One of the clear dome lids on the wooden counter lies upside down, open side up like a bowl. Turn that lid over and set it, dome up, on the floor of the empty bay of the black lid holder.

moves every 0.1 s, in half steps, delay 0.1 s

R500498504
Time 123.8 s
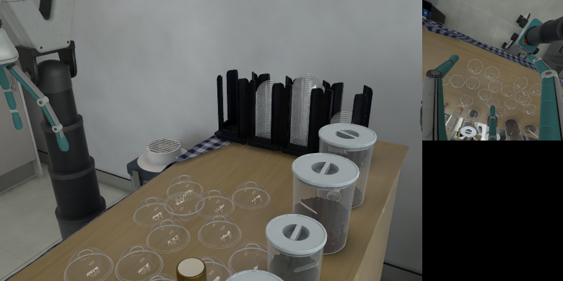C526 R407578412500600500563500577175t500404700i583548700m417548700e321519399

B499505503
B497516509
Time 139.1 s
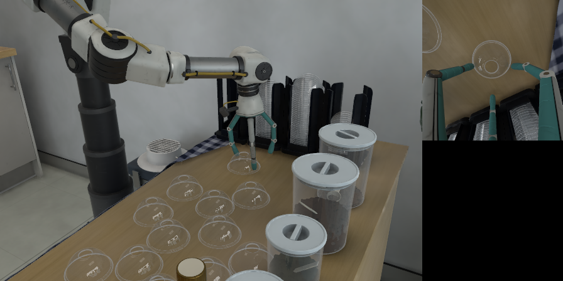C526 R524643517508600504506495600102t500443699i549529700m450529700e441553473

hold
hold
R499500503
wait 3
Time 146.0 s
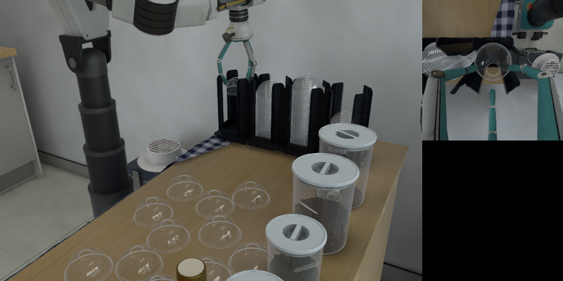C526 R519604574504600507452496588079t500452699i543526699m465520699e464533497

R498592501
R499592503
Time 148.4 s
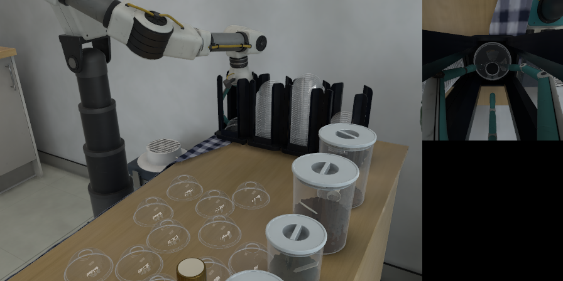C526 R519638574505600508453496588089t500450699i543524699m454527700e458548503

Rt500485500i515510499m499501500
Rt500484500i517512499
R499500498498498501500t500483500i518513499
Rt500482500i519514499
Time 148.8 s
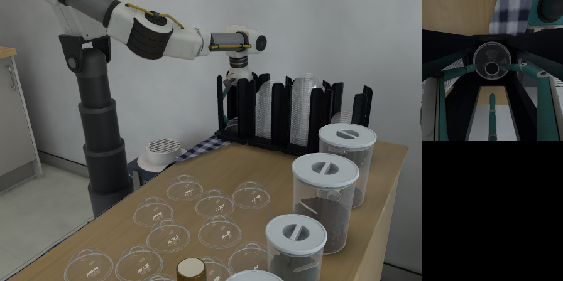C526 R519638575505600508453496588091t500449700i543523700m452528700e458548503

Rt500481499i521516498
Rt500479499i522517498
Rt500478499i524518498
Rt500477499i525520497
Rt500476498i527521497
Rt500475498i528522496
Rt500473498i529523496
Ri531525496
Ri532526495
Ri534527495
Ri535529494
Ri536530493
Ri538531493
Rt500472498i539532492
R499500498i540533492
Ri540534491
hold
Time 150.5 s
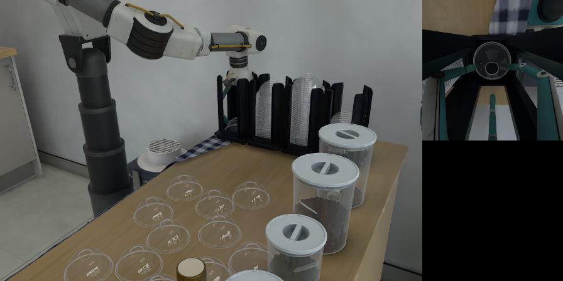C526 R519638574505600508453496588091t500449700i543524700m452528700e458548503

hold
Ri539535491
hold
hold
hold
Ri539536491
hold
hold
Ri538536491
Ri538537491
hold
hold
Ri538537491
hold
hold
Ri538538491
hold
hold
Ri537538491
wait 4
R500498500i537538491
R500494500
R498492501
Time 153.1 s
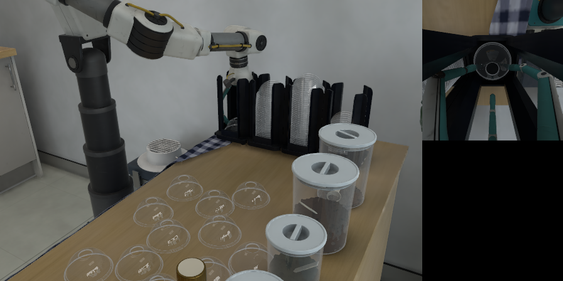C526 R519638574505600507453496588091t500450700i543524700m452528700e458548503

R498486501
R496482502
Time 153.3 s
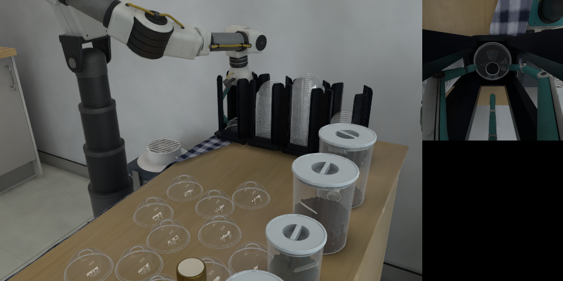C526 R519638574505600507453496588091t500450700i544524700m452528700e458548503

R497478504
R495488503
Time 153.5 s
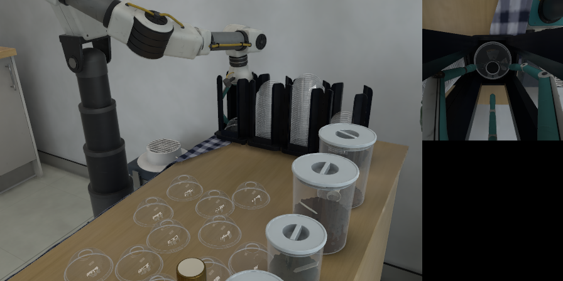C526 R519636574506600508452496588097t500447700i548529699m452528700e458547502

Rt500509501i495489503
Rt500515502i483476508
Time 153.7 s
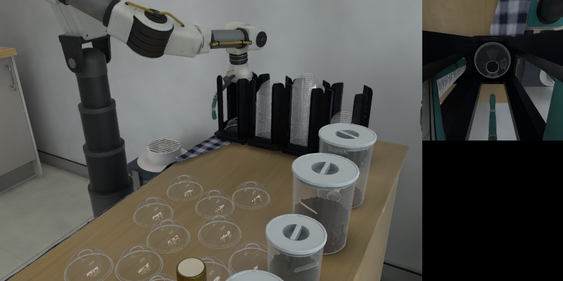C526 R519635574505600507452496588142t500422698i578561692m452528700e458547502

Rt500515501i482476507
Rt500512500i486485503
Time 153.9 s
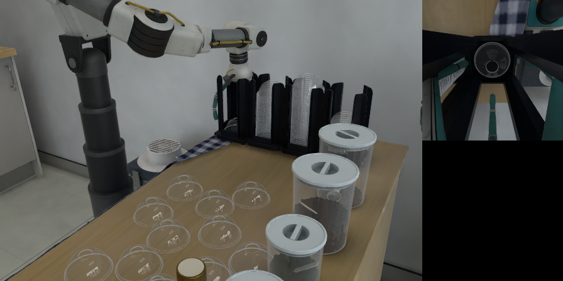C526 R519634574505600508452496588125t500432699i569547697m452528700e458547502

Rt500505500i489491501
Rt500504500i489493500
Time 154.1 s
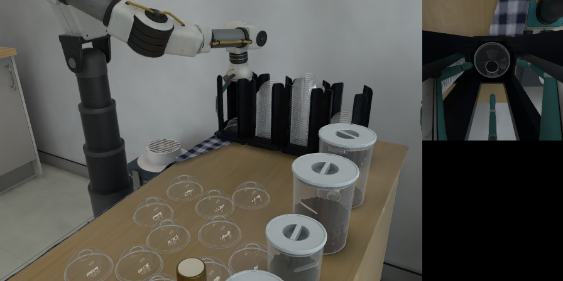C526 R519634574505600508452496588111t500440699i560535699m452528700e458547502

Rt500504500i497498500m504498500
Rt500508500i496498501m508495500
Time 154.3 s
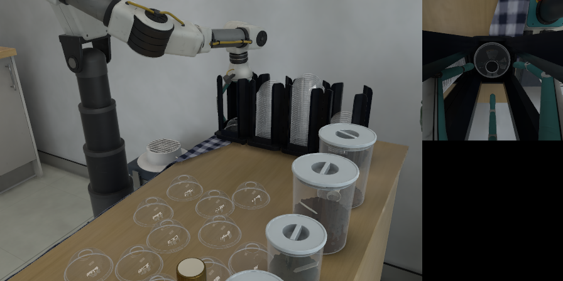C526 R519634574505600507452496588103t500442699i553530700m452528700e458547502

Rt500501500i499500500m499500500
Rt500497500i497498500m496502500
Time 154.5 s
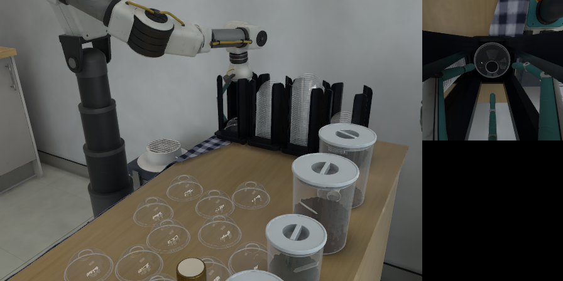C526 R519634574504600507452496588097t500447699i551530700m456526700e458547502

Rt500496500
hold
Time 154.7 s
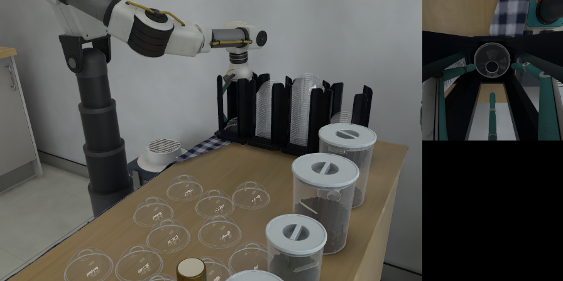C526 R519634574504600507452496588097t500446699i549529700m454527700e458547502

hold
hold
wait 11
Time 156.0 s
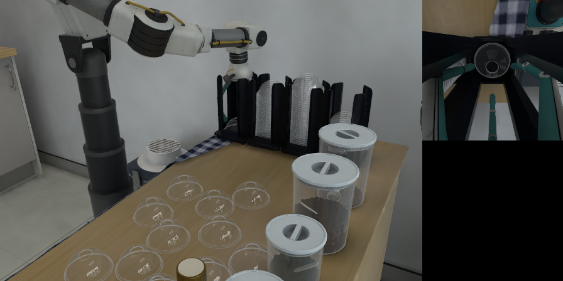C526 R519634574504600507452496588099t500444699i549528700m452528700e458547502

hold
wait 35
R498488501
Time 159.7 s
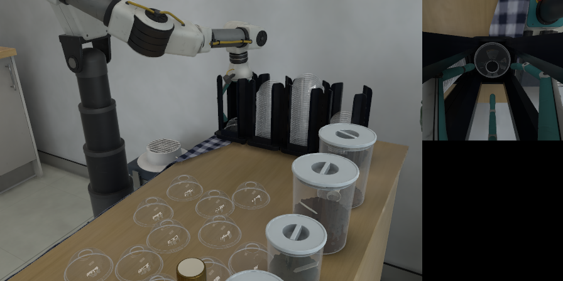C526 R519634574505600507452496588099t500444699i549528700m452528700e458547502

R498472501
R498442501
